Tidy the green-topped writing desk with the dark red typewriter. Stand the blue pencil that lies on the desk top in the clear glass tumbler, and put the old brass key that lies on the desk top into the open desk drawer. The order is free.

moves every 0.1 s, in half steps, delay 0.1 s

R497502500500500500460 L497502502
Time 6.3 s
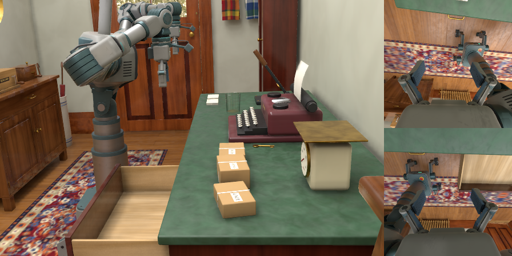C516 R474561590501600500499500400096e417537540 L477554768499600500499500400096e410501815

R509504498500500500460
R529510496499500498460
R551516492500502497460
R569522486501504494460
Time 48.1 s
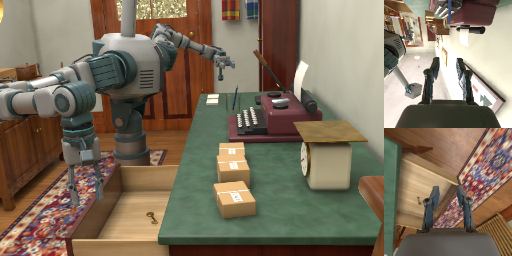C516 R438596449500600500409500458039e371552492 L540567725516510402599501516038e460528751

done
